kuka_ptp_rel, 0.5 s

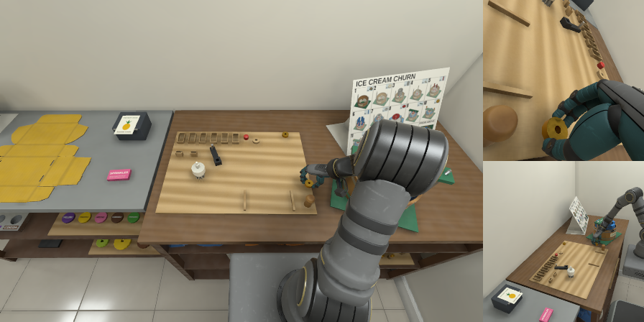R joints 17 27 -14 120 64 48 -130, 421 -84 895, 0 0 -100, 64 77 0, 22, tips 13 22 104, 20 57 105, 5 57 105. Torso joints 578. Base. Head 0 52. Camera 15 158 1543, 61 0 -79, 0 -100 0

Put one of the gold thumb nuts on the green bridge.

PTP_REL {A1 -3.08, A2 -14.88, A3 -3.07, A4 -3.41, A5 -14.41, A6 9.20, A7 19.30}
GRIP(7.5)
